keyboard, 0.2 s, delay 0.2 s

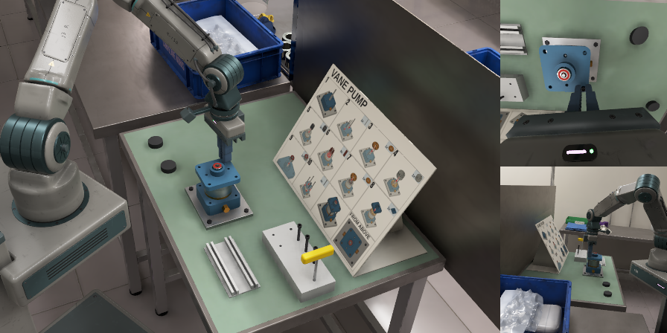R -47 930 1130, 1 100 1, -52 0 86, 8. Base. Camera 1047, 1 65 76, 100 -1 0

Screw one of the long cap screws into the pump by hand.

> d1 s1 q25 z15
